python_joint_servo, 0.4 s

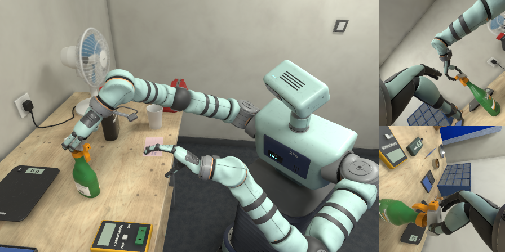R joints 122 54 -62 45 -142 90 131, 767 -326 221, 26 -53 -81, 90 44 0, 41, tips 12 12 105, 18 66 105, 4 67 105. L joints 89 23 -35 97 32 -48 53, 622 -143 190, 58 -64 -50, -34 37 -87, 81, tips 13 10 103, 18 -89 104, 3 -90 105. Torso joints 108. Camera 887 275 647, -55 -62 -56, -76 65 3
right.servo_j([2.132, 0.943, -1.080, 0.780, -2.485, 1.568, 2.289])
right.gripper.move(0.041)
right.move_thumb(0.012, 0.012, 0.105)
right.move_index(0.018, 0.066, 0.105)
right.move_middle(0.004, 0.067, 0.105)
left.servo_j([1.546, 0.395, -0.607, 1.699, 0.564, -0.839, 0.922])
left.gripper.move(0.081)
left.move_thumb(0.013, 0.010, 0.103)
left.move_index(0.018, -0.089, 0.104)
left.move_middle(0.003, -0.090, 0.105)
torso.move(0.108)

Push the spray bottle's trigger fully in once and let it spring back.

right.servo_j([2.299, 0.839, -1.130, 0.630, -2.506, 1.670, 2.225])
right.gripper.move(0.053)
right.move_thumb(0.013, 0.005, 0.105)
right.move_index(0.018, 0.073, 0.105)
right.move_middle(0.004, 0.074, 0.105)
left.move_index(0.018, -0.090, 0.104)
